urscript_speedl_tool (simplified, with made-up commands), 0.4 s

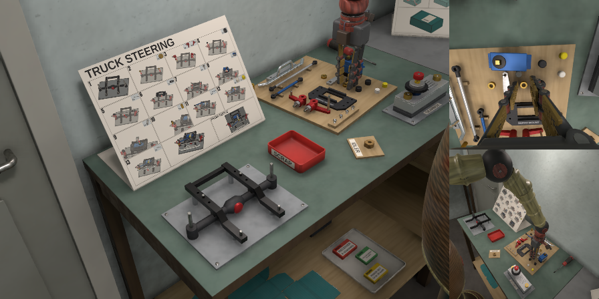R 310 708 1227, 0 100 -1, 71 -1 -71, 29. Base. Camera 1621, -4 61 79, 100 7 0

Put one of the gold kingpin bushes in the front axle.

speedl(in_tool([0.000, -0.002, 0.007, 0.00, 0.00, 0.00]), a=5)
rq_move(230)
set_base([0.000, 0.000, 0.000])
